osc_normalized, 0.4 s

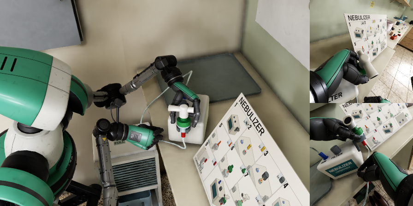R 403 223 49, 52 69 -50, 79 -61 -1, 0, tips 14 40 124, 17 51 125, 7 44 68, -10 41 60, -21 40 55. L 492 167 143, -20 -69 -69, -96 26 1, 36, tips 16 -11 125, 15 -82 126, 6 -43 73, -10 -41 63, -22 -40 57. Base. Camera 487 -606 867, -9 77 -64, 100 6 -7

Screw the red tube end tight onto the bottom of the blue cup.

[0.000, 0.000, 0.000, 0.000, 0.000, 0.000, 1.00, 0.000, 0.000, 0.000, 0.000, 0.000, 0.000, 0.000, 0.000, 0.000, 0.000, 0.000, 0.000, 0.000, 0.000, 0.000, 0.031, 0.117, 0.100, 0.000, 0.000, 0.000, 0.24, 0.000, 0.000, 0.000, 0.000, 0.000, 0.000, 0.002, -0.001, 0.007, -0.001, 0.006, 0.013, 0.000, 0.000, 0.000, 0.000, 0.000, 0.000]
